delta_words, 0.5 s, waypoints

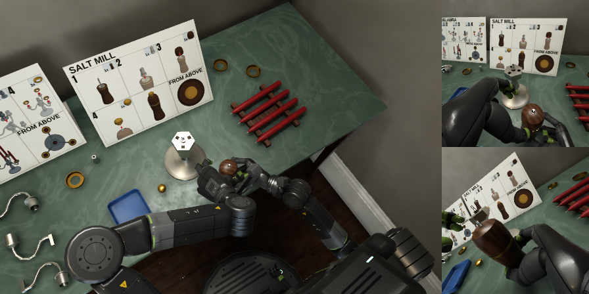R 75 994 351, -93 34 -17, -18 0 98, 38, tips 15 20 124, 24 72 125, 7 73 125, -10 43 56, -22 42 51. L 50 875 320, 27 84 48, 87 0 -50, 70, tips 15 -4 124, 24 -89 126, 6 -89 126, -10 -40 66, -22 -40 60. Base. Camera 1055, 5 91 41, 100 -6 0

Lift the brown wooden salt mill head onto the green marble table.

R right 0 tipaway 0 close 14t503535488i498482494m499484495r500499500l500500500 L right 22 down 44 away 28 tipaway 1 tipright 1 open 1t500500500i500500500m500500500r500500500l500500500 B500500500
